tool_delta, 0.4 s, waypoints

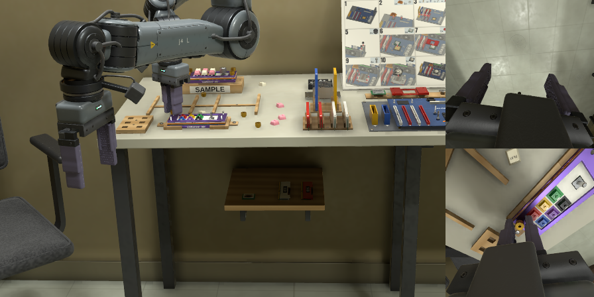R -158 576 1866, 0 100 0, 72 0 -69, 20. L -236 447 1134, 0 100 0, 37 0 93, 94. Base. Camera 616, -2 35 94, 100 5 0

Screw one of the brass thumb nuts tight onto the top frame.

R500500500500500510486 L500500500 B500500500
